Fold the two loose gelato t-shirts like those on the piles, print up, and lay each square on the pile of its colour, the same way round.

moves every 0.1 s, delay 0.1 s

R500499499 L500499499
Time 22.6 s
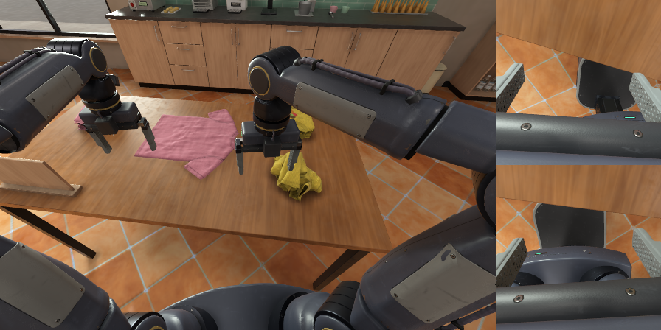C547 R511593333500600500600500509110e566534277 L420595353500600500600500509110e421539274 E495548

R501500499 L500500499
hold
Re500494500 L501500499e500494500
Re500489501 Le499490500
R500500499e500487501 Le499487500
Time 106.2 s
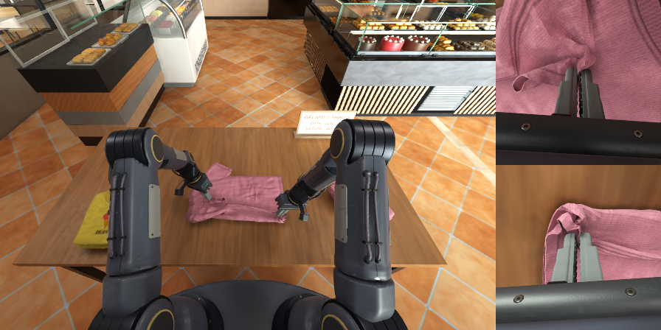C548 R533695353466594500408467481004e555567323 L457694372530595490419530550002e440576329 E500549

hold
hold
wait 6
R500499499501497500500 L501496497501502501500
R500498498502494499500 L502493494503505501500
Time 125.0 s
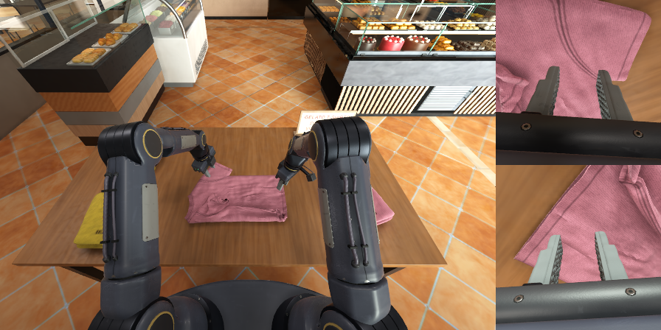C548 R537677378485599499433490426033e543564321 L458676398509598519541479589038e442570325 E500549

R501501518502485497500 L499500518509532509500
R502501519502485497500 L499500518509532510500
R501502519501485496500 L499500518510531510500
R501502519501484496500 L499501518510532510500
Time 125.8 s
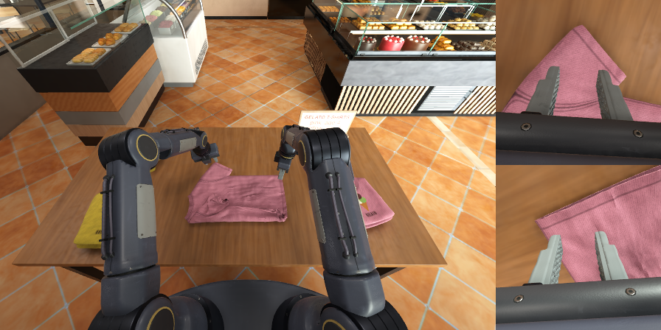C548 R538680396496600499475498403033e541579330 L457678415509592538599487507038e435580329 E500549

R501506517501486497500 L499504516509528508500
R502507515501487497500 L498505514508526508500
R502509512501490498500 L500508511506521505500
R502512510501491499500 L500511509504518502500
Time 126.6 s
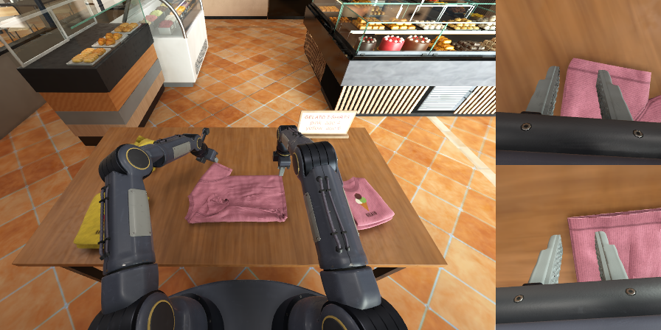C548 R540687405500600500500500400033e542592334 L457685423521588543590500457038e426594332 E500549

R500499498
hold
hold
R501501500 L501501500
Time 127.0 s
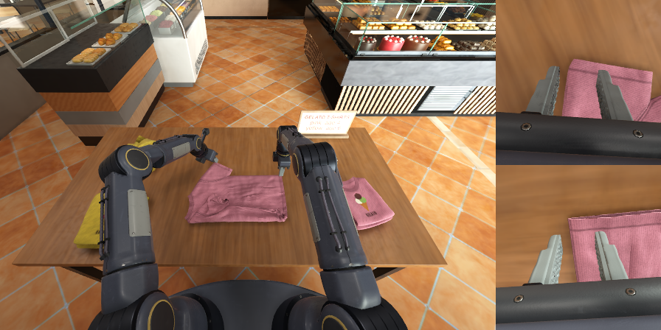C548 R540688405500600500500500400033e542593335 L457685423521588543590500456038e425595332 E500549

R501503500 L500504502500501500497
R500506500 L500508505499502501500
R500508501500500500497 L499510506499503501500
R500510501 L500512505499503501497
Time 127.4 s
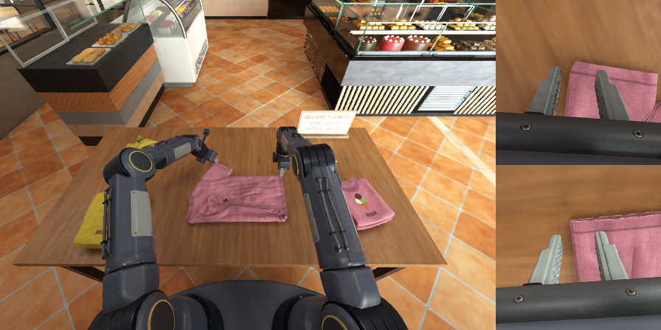C548 R540690405500600500500500400033e542594335 L457688425521588542589500455035e426598333 E500549

R500511500 L499513503500502501496
R500512500 L500513501500502500500
R501511500 L500512499
R501511499 L500510499
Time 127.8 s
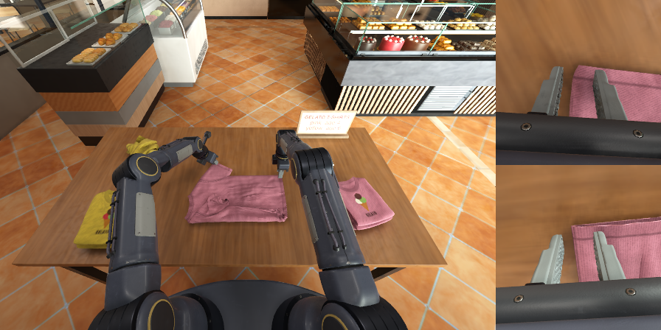C548 R540694406500600500500500400030e542599336 L456694427523589540587500452031e427605334 E500549

R500508498 L501508499
hold
R500501499
R500501499
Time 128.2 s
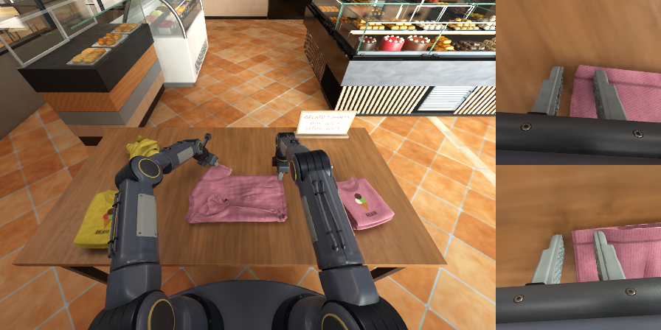C548 R540697406500600500500500400031e542601337 L456696427523588541587500452031e427607335 E500549

hold
R500501499501500500494 L501501498500500501494
R500501498
R500500497500500500488 L502501498500500500488
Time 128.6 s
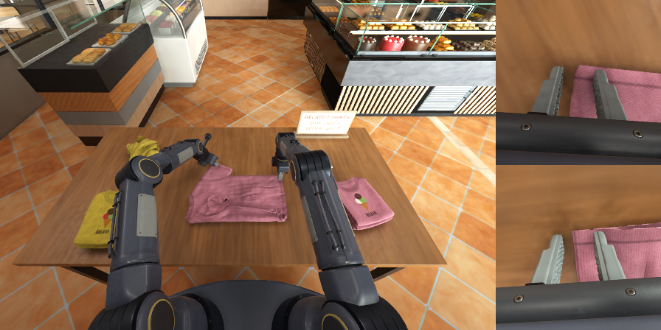C548 R540697406501600500500500400031e542601337 L456696427522589541588500452031e427607335 E500549

R500501497 L502501497
R500501496500500500482 L502501497499500500493
R500500495 L503501497
R501501496501500501492 L503501497500500501496
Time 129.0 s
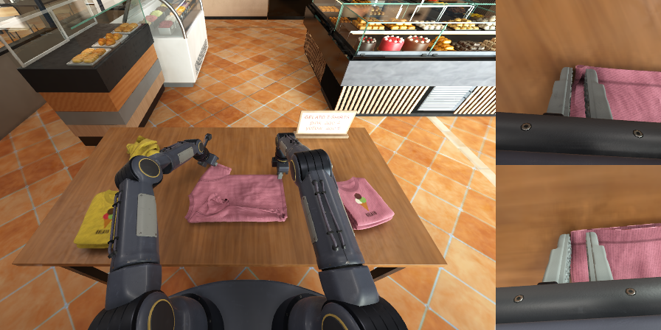C548 R539697405501600500500500400012e541600337 L457696426523589540588500452012e427607335 E500549

R501501496 L504501497
R501501496500500500495 L504501497500500500495
R501501495 L504501497
R501501495 L503501497
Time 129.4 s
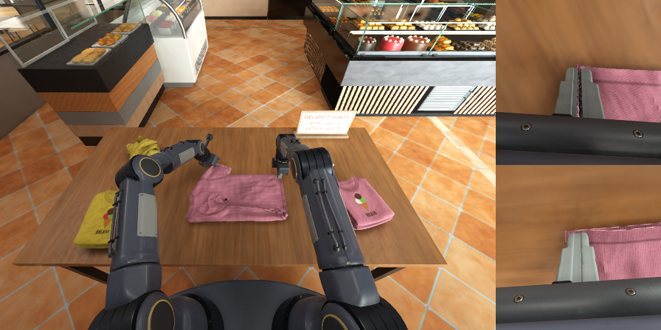C548 R540697405500600500501500400000e542599336 L458696426522589541588500452002e428606335 E500549

L503501497
L503501497
R500501497
hold
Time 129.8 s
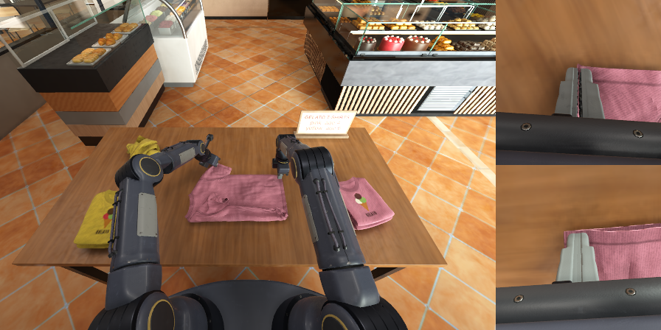C548 R540697404500600500501500400000e541598336 L459696426523589541588500452002e428606335 E500549

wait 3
R501500498
R501499498500500500510
R501497499499500500500
R500495499499500500525
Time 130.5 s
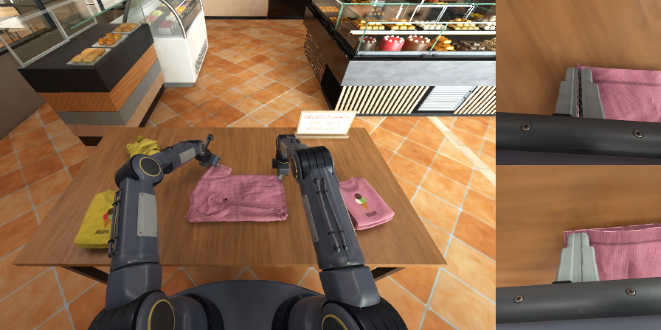C548 R540697403500600500501500400000e541597336 L459696425523589541588500452002e428606335 E500549

R500494499
R500494500499500500530
R501495500
R501496500498500500500
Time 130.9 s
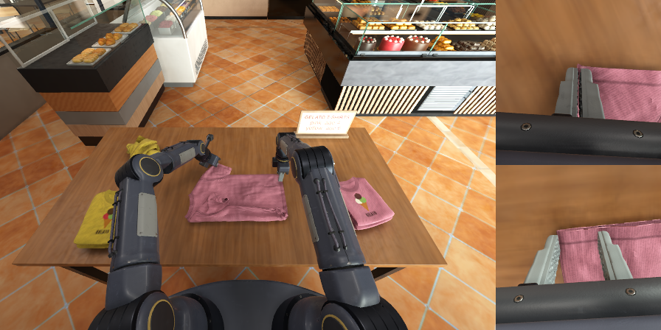C548 R540695404500600499501499400043e541597336 L459696425523589541588500452002e428606335 E500549

R500497500
R500498501498500500500
R500500500
R501502499
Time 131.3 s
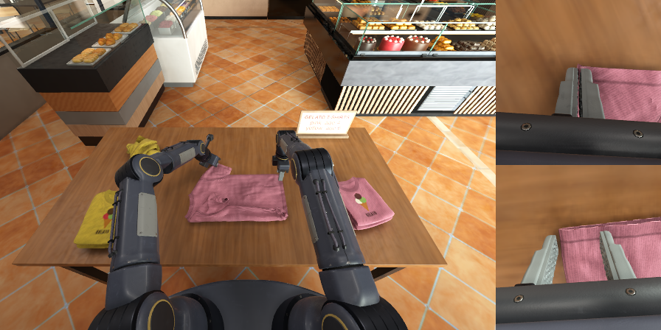C548 R540694404501600496501496400043e542599336 L459696425523589541588500452002e428605335 E500549

R501503499
R500504499
R500505499
R500504498
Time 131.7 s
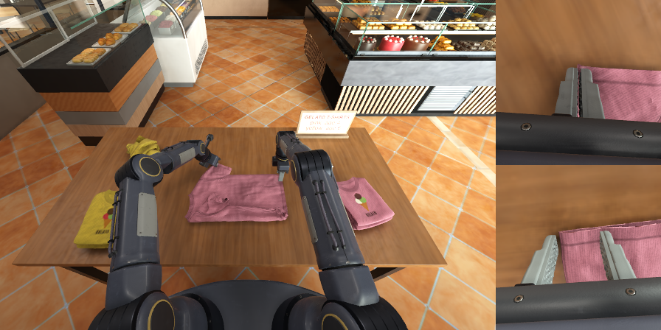C548 R540696404500600496501496400043e542601337 L459696425523589541588500452002e428606335 E500549

R500503498
R500502499
hold
hold
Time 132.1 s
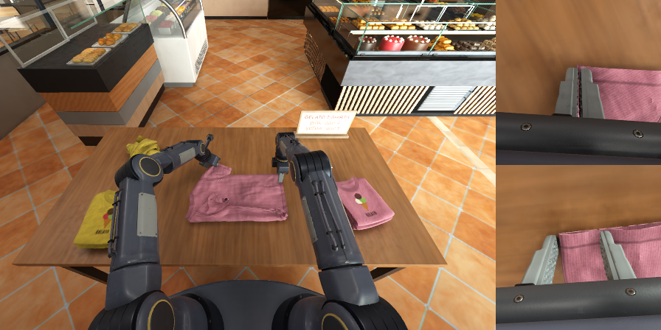C548 R540697404500600496501496400043e542602337 L459696425523589541588500452002e428605335 E500549

hold
R500500498500500500494
R500500497500500500488
R501499496
R501499496500500500490
R500500497500500500493
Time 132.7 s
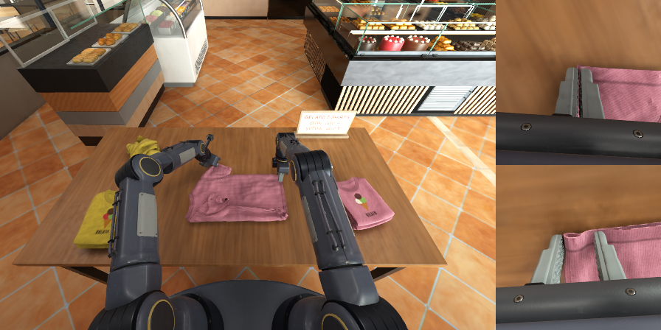C548 R540697403501600495501495400031e542601337 L459696425523589541588500452002e428606335 E500549

R500500496500500500490
R500499496500500500490
R500499496
R501499496
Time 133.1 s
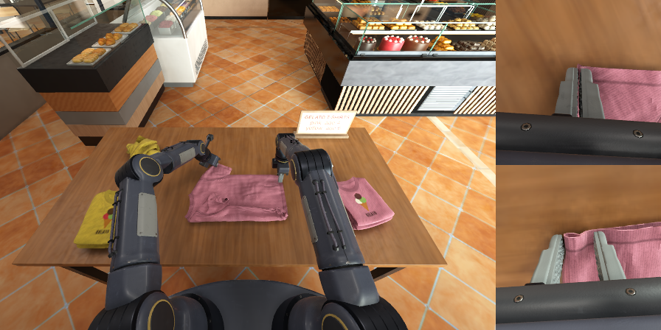C548 R540697402501600495501495400024e542600336 L459696425523589541588500452002e428606335 E500549

R501500496500500500490
R501500496500500500490
R500500496500500500494
R500500495500500501494
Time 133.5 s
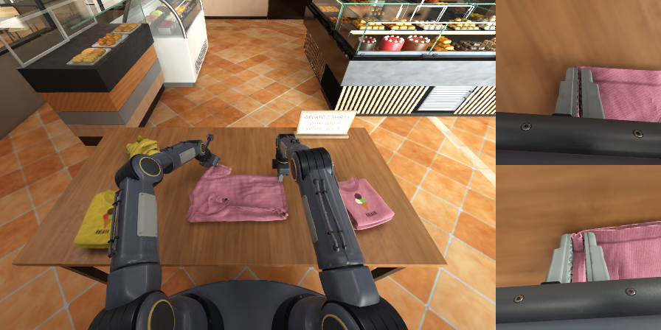C548 R540697401501600495501495400005e541599336 L459696425523589541588500452002e428606335 E500549

R500500496
R501500497
R501500497
hold
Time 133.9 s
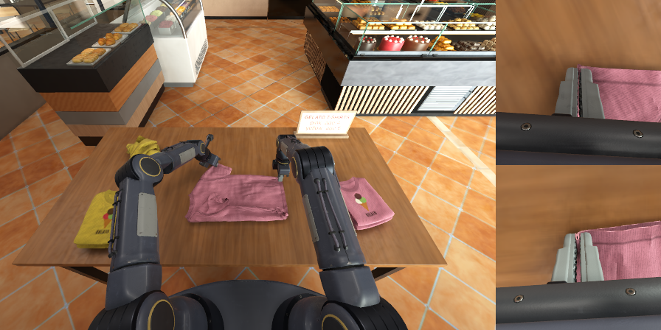C548 R540697400500600495501495400004e542597336 L459696425523589541588500452002e428606335 E500549

R500500498
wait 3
R500498498501500500500 L501497495499502501500
R500496497502500500500 L501492492499503503500
R500494495503500500500 L501485488499505505500
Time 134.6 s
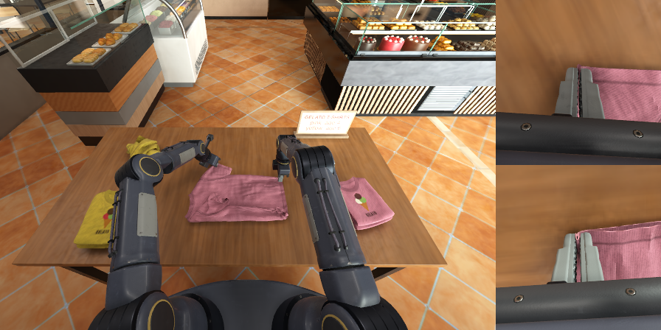C548 R540697400500600495501495400004e542596336 L459696425523589540587500451002e428605335 E500549

R500492494504500500500 L501480485498507506500e498481496
R501492493504500500500 L501478482497510507500e496481495
R500493493503500500500 L501478481496513508500
R500493493502500500500 L502479480495515508500
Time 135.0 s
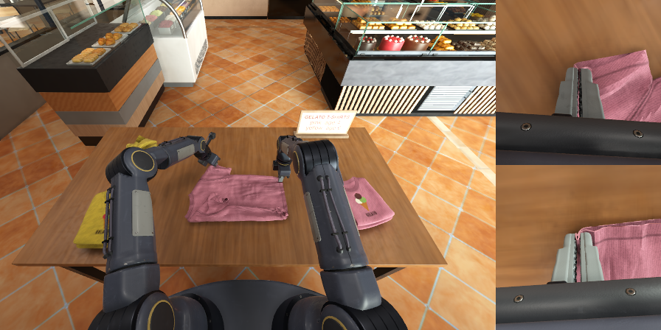C548 R540694398500600500501500400004e541589334 L459689419519592536582506442002e427596333 E500549

R500493494502500500500 L502481479495515508500
R500494494502500500500 L501481478495515508500
R500494493502500500500 L500482477495515509500
R500495493503500500500 L501482478495516508500
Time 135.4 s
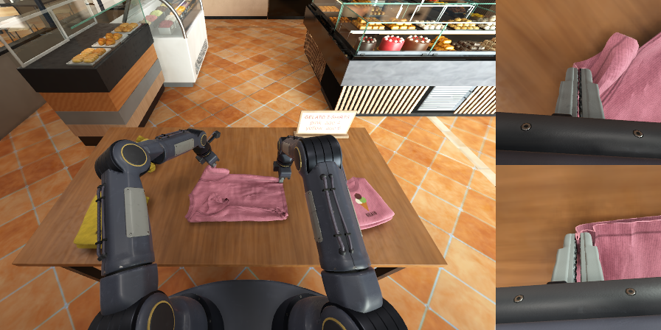C548 R539692396500600503500503400004e541584332 L459681411515596526567510426002e426588331 E500549

R500495494503500500500 L501482480496516507500
R500495494503500500500 L501481480496516506500
R500494494503500500500 L501481480496517506500
R500494494503500500500 L501480480496517506500
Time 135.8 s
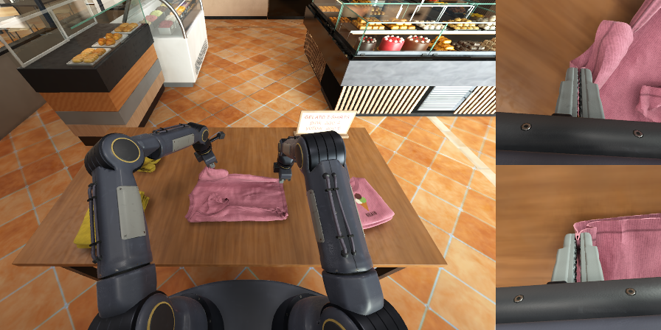C548 R539690393500600507500507400004e540579330 L460674403509598517547511412002e426581328 E500549

R500495494503500500500 L501480481496517505500
R500495494503500500500 L501482480496517505500
R500496493503500500500 L501485480496517505500
R500496493503500500500 L501488480496517505500
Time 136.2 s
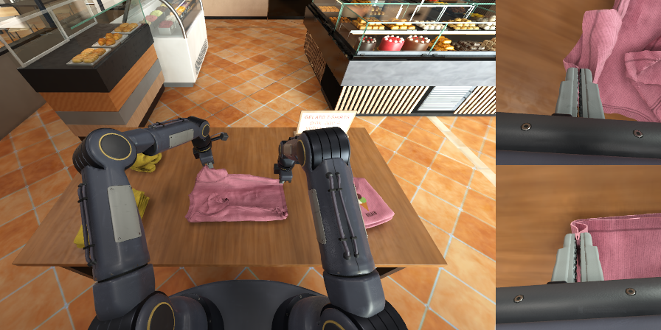C548 R539688391500599511500511401004e540575328 L460666395505599510523509403002e425575325 E500549

R500497494504500500500 L501493480497517504500
R500499494506500500500 L501499480499517502500
R500501494508500500500 L500504479500517499500
R500502494509500500500 L500509479500517497500
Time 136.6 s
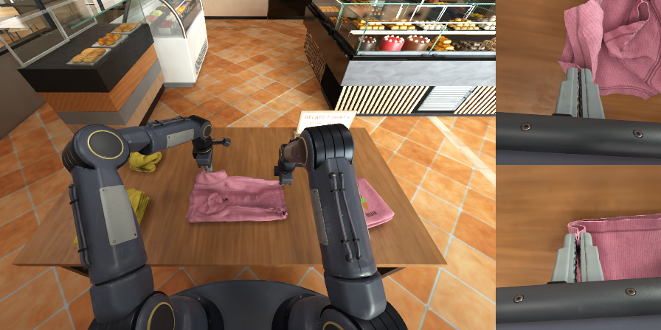C548 R539688389500598517500517402004e540571326 L460663387501600505498505400002e424571322 E500549

R500503493509500500500 L500514479501517496500
R501504494508500500500 L500518480501516497500
R501504494507500500500 L500517482501514497500
R500503495505500500500 L500515486500511498500
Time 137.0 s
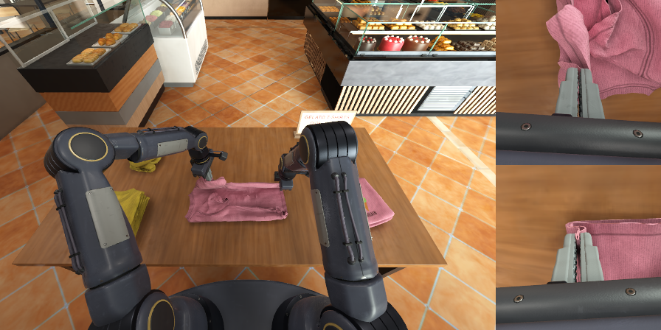C548 R539689387500596529500529404004e540569324 L460669379507600506475507404002e418571319 E500549

R500502497503500500500 L500510490500507499500
R500501498502500500500 L500505495500504499500
hold
L500499499
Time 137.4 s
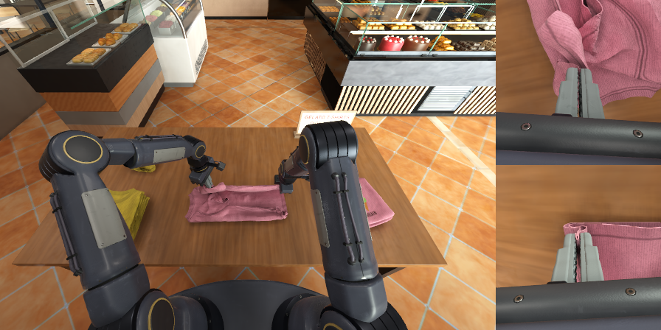C548 R539690385500594534501534406004e539568324 L460674375510599505464508407002e415573319 E500549

hold
hold
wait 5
R501500498502500500500 L500503494502505499500
R501501496505500500500 L500508488503510498500
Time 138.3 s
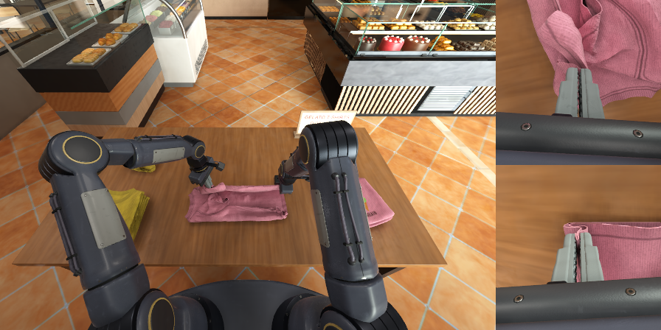C548 R539690385500594535501535406004e539568323 L460674374511599505462509408002e415573318 E500549

R500502494506500500500 L501511483504514497500
R500503494507500500500 L501513482504517497500
R500503494508500500500 L501514481504518496500e482510495
R500503493508500500500 L500515481504517496500
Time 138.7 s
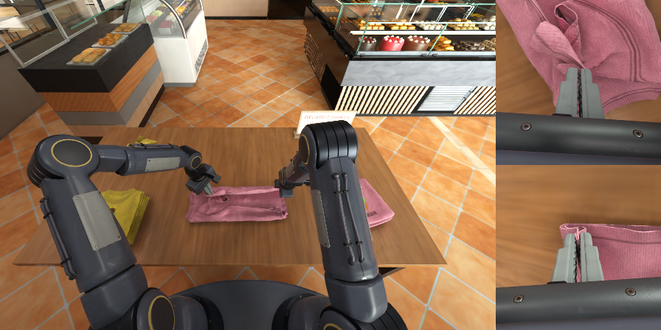C548 R539692384500590543501543410004e539568323 L460679369516598507445515418002e411573317 E500549

R500503493507500500500 L500515481505517496500
R500504493507500500500 L500515481506516496500
R501504493507500500500 L500515481506516496500
R501503493506500500500 L500515481506515497500
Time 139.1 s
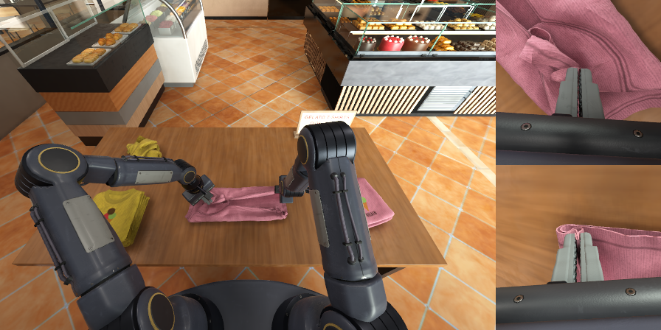C548 R539693381500585553501553415004e539569324 L460686360525596510427525436002e402578314 E500549

R501502494506500500500 L501513484505513497500
R501502495505500500500 L501510487504511498500
L501505492
L501501496501502499500
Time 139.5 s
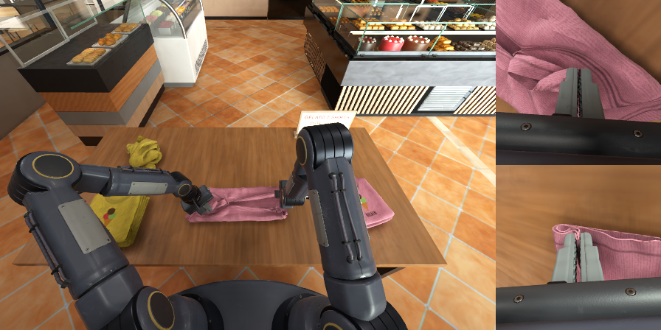C548 R539694379500581558501558419004e539571325 L460690355529595511419531450002e399580313 E500549

hold
hold
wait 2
R500499501500500501504 L500499500500500500510
R500498502500500501509 L500499500500500500511
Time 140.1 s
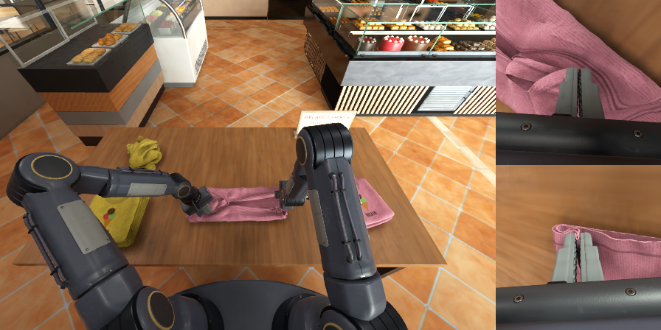C548 R539694379500581558501558419004e539571325 L460691355530595512419532450002e399581312 E500549

R501497502
R500497502500500500516 L501499499500500500518
R500497502
R500497502
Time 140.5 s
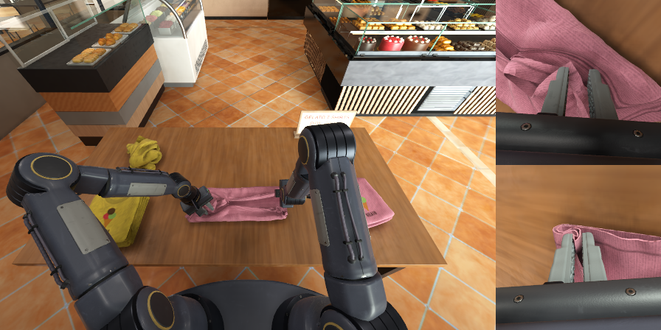C548 R539694380500581558500558419015e540570325 L460691355530595512419532450020e398581312 E500549

R501498501
R501498499
R501498494 L500495497500499500500
R500496488501500499503 L499488494498497501506
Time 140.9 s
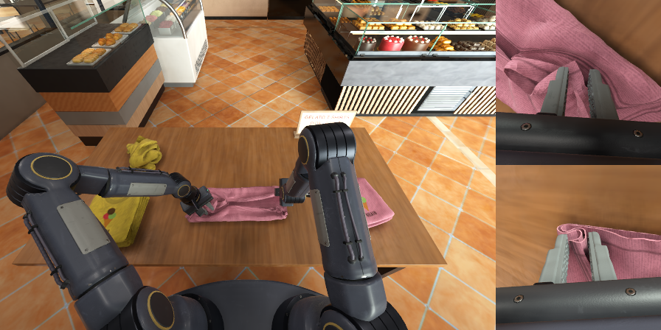C548 R539693381500582558500558418020e540570325 L460691355530595511419532450020e398581312 E500549

R500491481500498498500 L495480494496495501500
R501486478498496497508 L491474495495493502509
R502481480496493496500 L482473499495491504500
R502478483495491494513 L477474502494491506506
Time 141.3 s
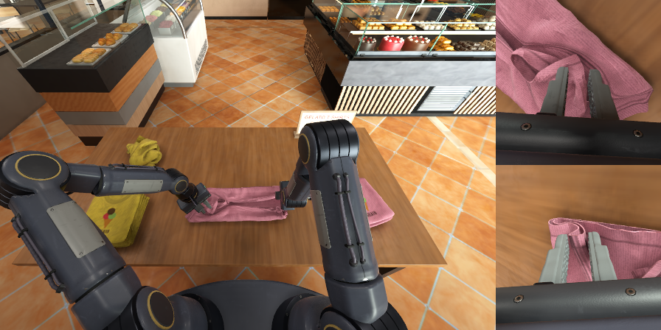C548 R539689373500582557505557418026e539563320 L457682353527596509423527442029e398573306 E500549

R502477483495489493500 L474477506495492506500
R502477481494487492503 L474480507496495505504
R503477478493485492500 L474482508497497504500
R503477477493484492504 L475483510498499504504
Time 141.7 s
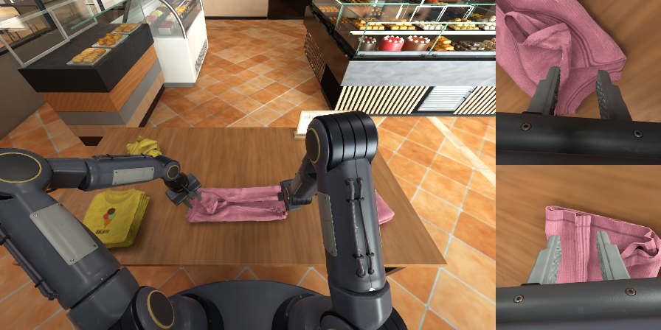C548 R540679366500587550525548416036e539553311 L446673356519598504428517433037e398569302 E500549

R504477476493484493500 L476484512498500504500
R503478475493484493504 L476486513498500504503
R504479474493485493500 L477490514498500504500
R504481476494487493500 L479492513499500503500
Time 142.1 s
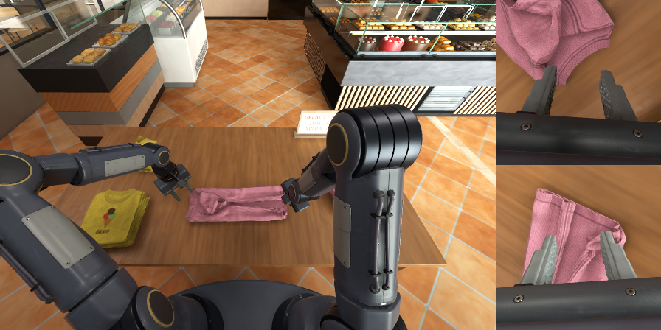C548 R541671357498591542546538420044e543546302 L437667361514599502427511432044e397568301 E500549

R504485480495489494500 L484495511499500503500
R503490486497492496500 L489497508
R502495492 L495499504
hold
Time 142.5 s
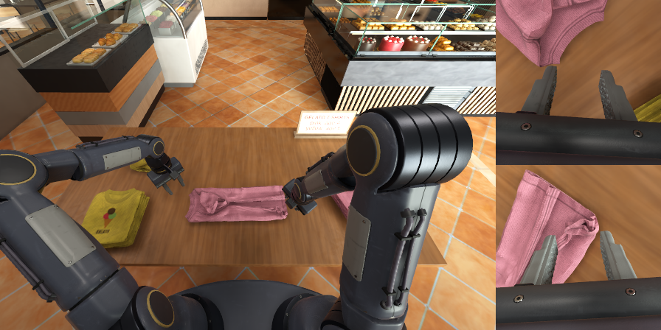C548 R542665349500594535562528426044e545540294 L430665366510599500427508432044e397569302 E500549

L501499499
hold
R500500500500500500500
hold
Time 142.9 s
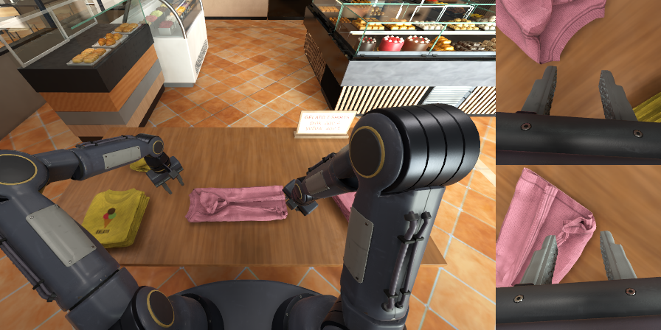C548 R542665349500594535562527427044e545540293 L429665366510599500427508432044e397569302 E500549

R501499499
R501499499 L501499499
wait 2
R494499498500499499500 L501499500500502500500
R487499497500497499500 L500499502501503500500
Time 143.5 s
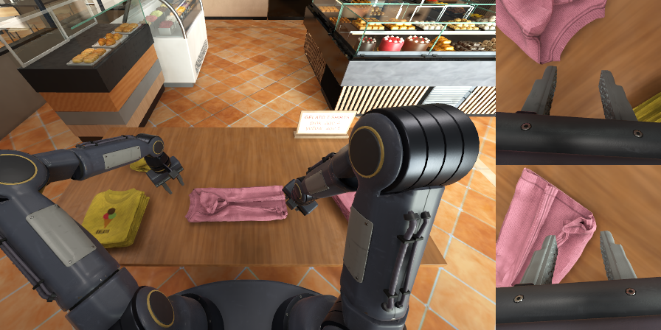C548 R542665349500594535562527427044e545540293 L430665366510599500427508432044e397569302 E500549

R478499496501495498500 L499499503502504500500
R472500496501494498500 L499500504502505501503
R464500495501492497500 L500500506502507501500
R458500495501490496500 L500501508503508501500e497508503
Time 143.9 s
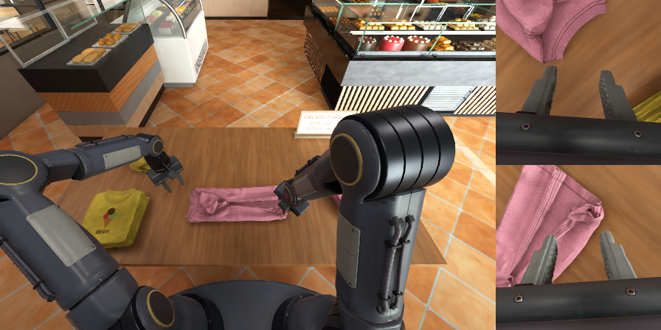C548 R534665348500593536567526431044e537540291 L429665368510599501423508436044e397570303 E500549

R453500495502489496500 L500501508504508500500
R450500495502489496503 L499502507503509500500
R451500496502489496500e466508488 L501502507503509501500
R450500496502489495500e468509488 L502503508504510501500
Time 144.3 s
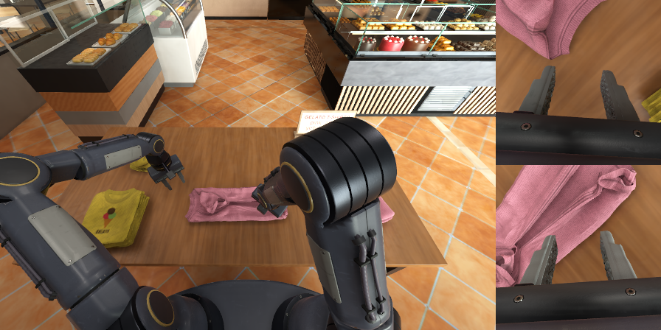C548 R515665346500593538578523442044e521542286 L429666371510599504416511446047e396572304 E500549

R450500497502489495500e470511488 L502503508504510501500
R449501497502488496500e471512488 L501503507504510500500
R451501497501488496500 L502504506504509500500
R451501497501488495500 L503504506504509501500
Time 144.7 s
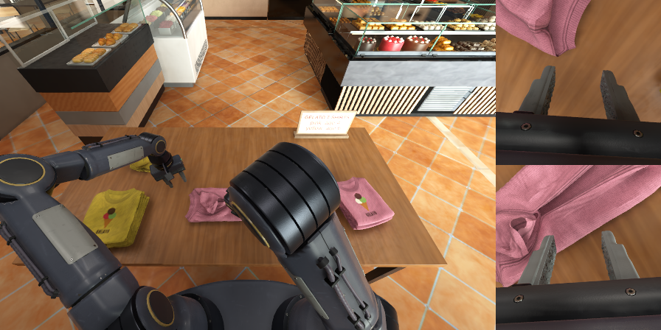C548 R494665346501592540588518456047e508546280 L429668375510599508409512459047e396575305 E500549

R450503499502489494500 L505505506504509502500
R450505500503489494500 L506505506504509503500
R452507500503489493500 L507507505504509503500
R452509501503489493500 L509508505504509503500
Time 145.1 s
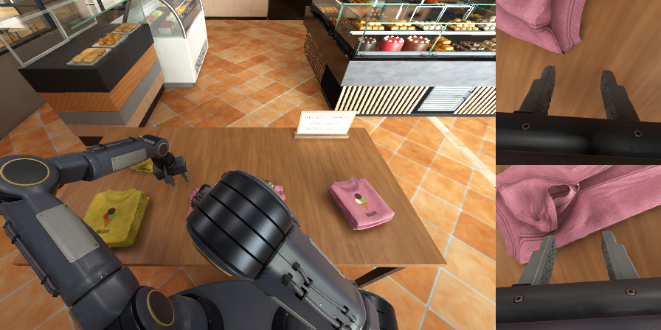C548 R473667345502591542595511471047e497554276 L431670377509599512405512472047e396577307 E500549

R453513502502489493500 L511511505504510503500
R455516503502489493500 L512513506505510503500
R459521503502489493500 L512517506505510503500
R465524503503490494500 L511519506504509503500
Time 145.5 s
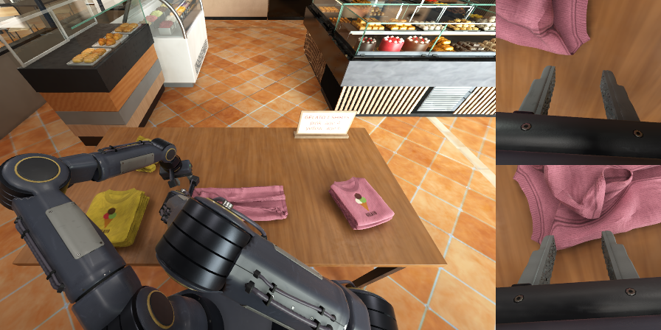C548 R453672346505589546599501487047e486565276 L435675380507598517401509487047e398579310 E500549

R475526502502492496500 L510522504502507502500
R484526501501495498500 L508522503501505501500
R491522501500497499500 L506519502501503501500
R495515501 L504513501500502501500
